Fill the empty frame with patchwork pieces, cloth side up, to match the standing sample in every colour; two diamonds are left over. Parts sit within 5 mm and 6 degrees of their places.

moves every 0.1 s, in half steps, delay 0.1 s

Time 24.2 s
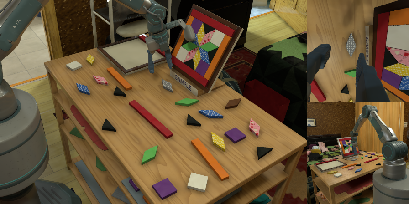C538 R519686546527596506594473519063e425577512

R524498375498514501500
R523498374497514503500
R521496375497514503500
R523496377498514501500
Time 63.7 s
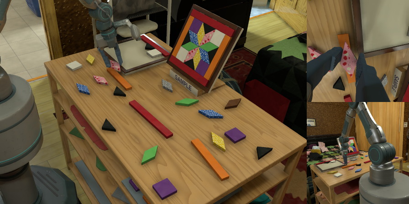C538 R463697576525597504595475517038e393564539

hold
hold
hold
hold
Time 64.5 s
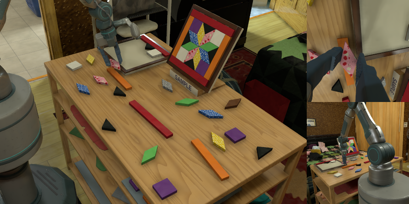C538 R463697578524597505595475521038e393565541

R545500582503444497500
R549502593503438497500
R552500596505434496500
R552500596505434496500
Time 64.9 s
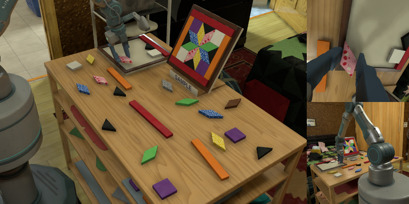C538 R472698594521597514580474554038e400571546

R553500594506434498500
R552500596506434498500
R548500588506440498500
R539498575504448499500
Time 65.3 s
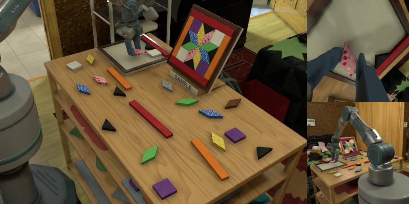C538 R484699614513596524545473585038e410584554

R525498550504466499500
R512498526504482499500
R504496510
R498496501500498500500
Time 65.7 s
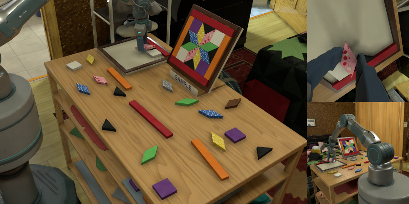C538 R490699626506596529521471593038e416594559

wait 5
R497496500
hold
hold
R495496504
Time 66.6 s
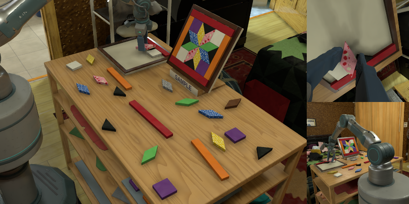C538 R490699626506596529520471594038e416595559

R494498505500498500500
R490502506
R490506506500498500500
R491512505
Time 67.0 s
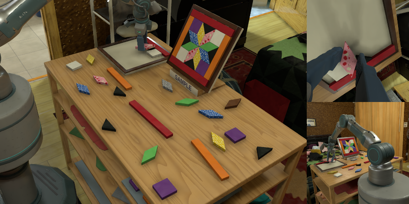C538 R490700627505596529519471594038e416595560

R496516501
R499516498
R499512498
R502506499
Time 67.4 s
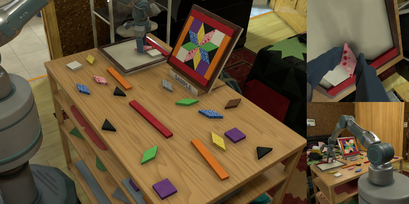C538 R489703628505596529519471594038e417597561

R503500500
R504496502
hold
R500496500
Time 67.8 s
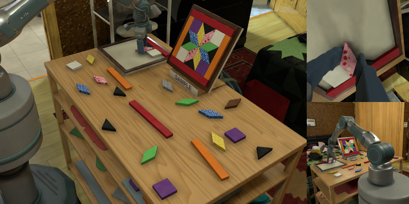C538 R490704628505596529519471594038e417598561

R499498498499498498510
R499498498499500498505
R497496500500500500500
hold
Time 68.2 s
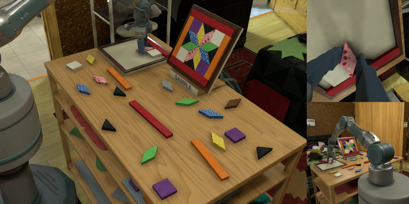C538 R490704628505596528518471594042e417598561

hold
hold
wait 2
R497492500
R497484500
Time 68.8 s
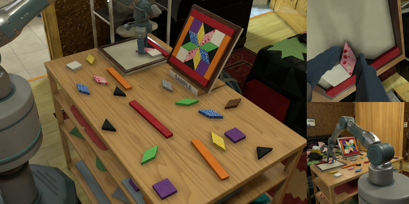C538 R490704628505596528518471594043e417598561

R499468496
R501454486500500500504
R510450462
R520454438
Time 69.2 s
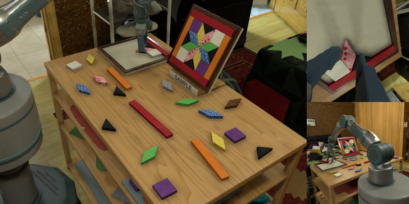C538 R490699627505596528518471594043e416595560

R532468411
R540484396497500500500
R544496390
R547496390497500500500
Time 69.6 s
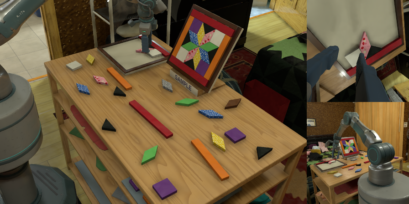C538 R497692610505596528518472594047e418590550

R547496387
R547496390497500500500
R547498390
R549498391497500500500
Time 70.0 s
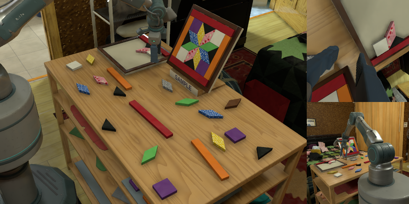C538 R507692586505596527518473594047e423590539

R549498389497502500500
R550500390497502500500
R549508391496500498500
R547516390
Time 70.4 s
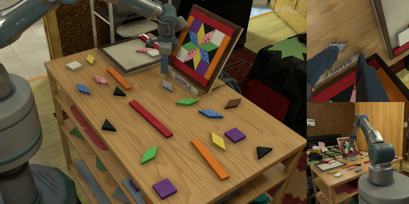C538 R519692563505597526519474595047e429594528

R549520391497500500500
R549524391
R544524401497500500500
R536520416
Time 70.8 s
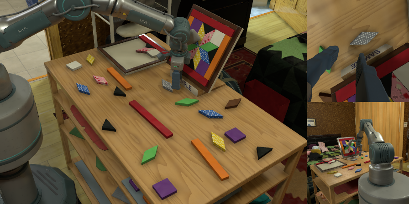C538 R529697540504597524519476595047e436605517

R524512445
R510506472
R502498490
R497496497
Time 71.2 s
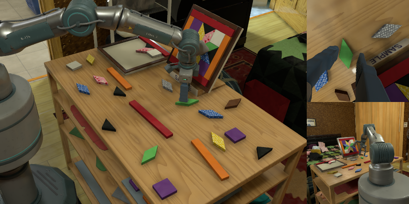C538 R535701527504597523519476595047e440613511

hold
hold
R497498500
R496502501
R497508503
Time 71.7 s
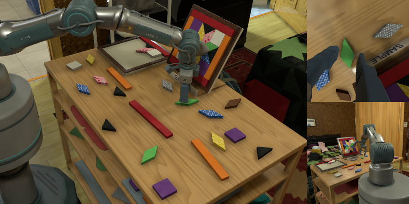C538 R535701527504597523519477595047e440614511

R497514503
R496522501
R496526501
R497524500
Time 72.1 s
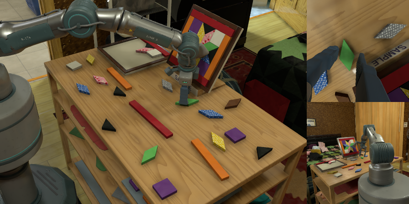C538 R535704527504597523519477595047e441615511

R497518500
R497510500
R496504498
hold
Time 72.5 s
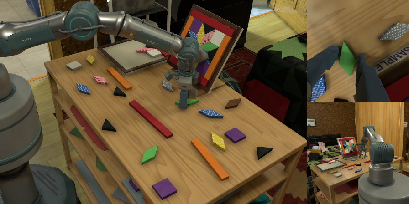C538 R535709527504597523518477595047e442617511

hold
R496498498500502500488
hold
hold
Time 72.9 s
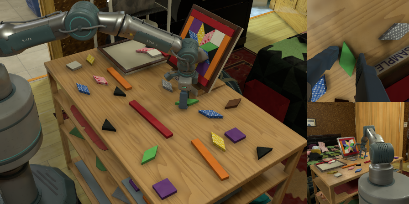C538 R535709527505597523519477595046e441617511

R497498500500500500500
hold
hold
R497496500500500500496
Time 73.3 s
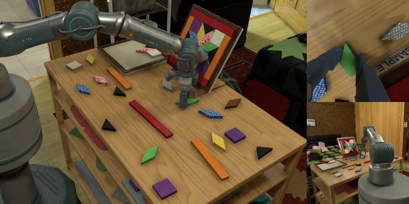C538 R535709527505597523519477595038e442617511

hold
hold
R497490500
R496482501
R494464505
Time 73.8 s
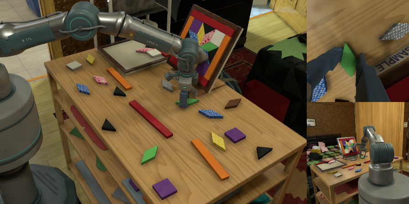C538 R535709527504597523519477595038e442617511

R491448514500504500500
R479434537500514500500
R467434563502526499500
R456448589502536499500
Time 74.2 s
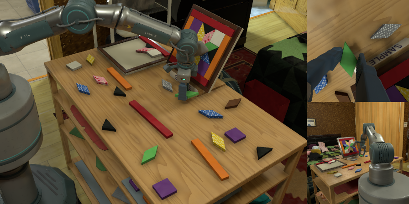C538 R534700530505597523524477594038e439609513

R447468604504540499500
R446486611504542499500
R446494611503544497500
R444498610503544497500
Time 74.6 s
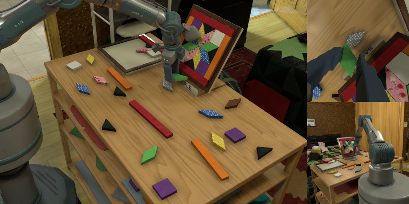C538 R524693551513597522549474583038e429593523

R443496611503544497500
R443496611502540499500
R444500612502536499500
R446506611502524499500
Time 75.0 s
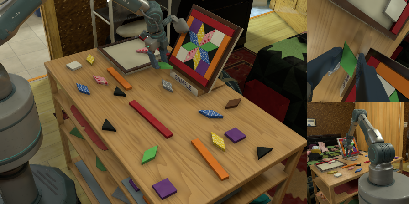C538 R512693575522596518572472563038e419584536

R446510611502514499500
R446514611
R446518608
R449518600
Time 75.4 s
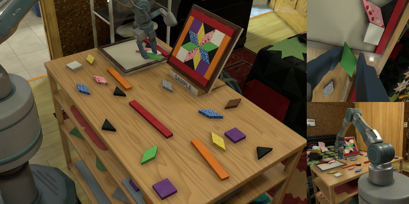C538 R501695599525596516579470554038e414584549

R456514586
R471508558
R484504530
R492498509
